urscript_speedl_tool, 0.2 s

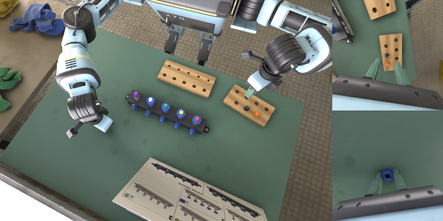R -249 763 233, 0 100 0, -86 0 51, 30. L 294 639 322, 1 100 0, 82 -1 57, 41. Base. Camera 1628, -1 93 37, 100 1 0

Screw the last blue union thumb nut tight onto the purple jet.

speedl(in_tool([-0.006, -0.002, -0.089, 0.00, -0.01, -0.04]), a=5) # right
rq_move(204) # right
speedl(in_tool([0.000, 0.000, 0.000, 0.00, 0.00, 0.00]), a=5) # left
rq_move(159) # left
set_base([0.000, 0.000, 0.00])
